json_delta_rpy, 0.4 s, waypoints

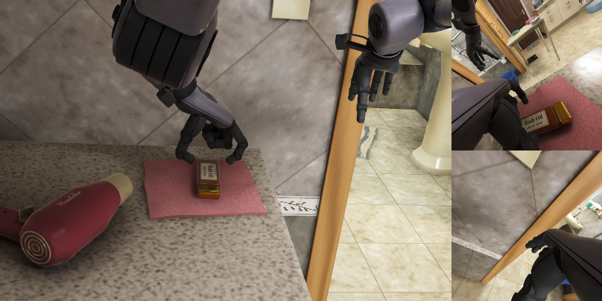R 620 57 106, 0 0 -100, 100 0 0, 96, tips 15 -12 123, 26 105 124, 5 106 125, -16 106 122, -40 102 103. L 421 321 42, 0 0 -100, -38 92 0, 35, tips 16 -12 113, 24 -81 114, 5 -43 74, -11 -40 66, -27 -37 59. Camera -462 206 506, 89 9 -44, 14 -99 8

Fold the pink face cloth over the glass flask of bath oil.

{"right": {"position": {"x": 0.0, "y": -0.2, "z": -0.1}}, "left": {"position": {"x": -7.9, "y": -2.0, "z": -36.7}, "rotation": {"roll": 0.0, "pitch": 0.0, "yaw": -0.5}, "grip": 0.37, "thumb": {"thumb_x": 0.1, "thumb_y": 0.1, "thumb_z": 0.0}, "index": {"index_x": 0.1, "index_y": -0.1, "index_z": 0.0}, "middle": {"middle_x": 0.0, "middle_y": 0.0, "middle_z": -0.3}, "ring": {"ring_x": -0.1, "ring_y": 0.0, "ring_z": -0.3}, "little": {"little_x": 0.0, "little_y": 0.0, "little_z": -0.3}}}
